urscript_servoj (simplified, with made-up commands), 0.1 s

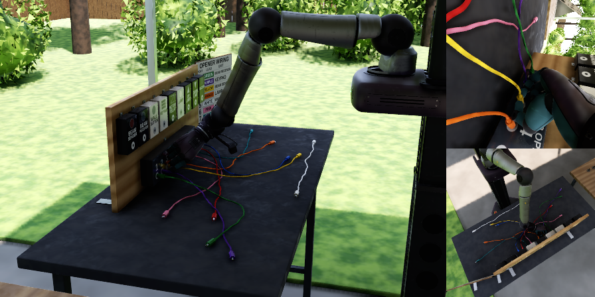R joints -13 86 -25 73 -52 -57 -26, 697 84 43, 76 -1 -65, -4 100 -7, 2, tips 19 34 106, 19 57 107, 7 45 63, -10 43 55, -22 42 51. Torso joints 903. Base. Camera 82 1642 645, 26 -92 -31, -96 -27 0
servoj([-0.2329, 1.5004, -0.4308, 1.2668, -0.8995, -0.9882, -0.4608])
rq_move(249)
set_thumb([0.019, 0.034, 0.106])
set_index([0.019, 0.057, 0.107])
set_middle([0.007, 0.045, 0.063])
set_ring([-0.010, 0.043, 0.055])
set_little([-0.022, 0.042, 0.051])
set_torso([0.903])
set_base([0.000, 0.000, 0.0000])

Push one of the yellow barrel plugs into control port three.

servoj([-0.2287, 1.5107, -0.4329, 1.2302, -0.9080, -0.9728, -0.4390])
rq_move(255)
set_thumb([0.020, 0.052, 0.096])
set_index([0.022, 0.042, 0.097])
set_middle([0.007, 0.045, 0.062])
set_ring([-0.010, 0.043, 0.056])
set_little([-0.021, 0.041, 0.051])
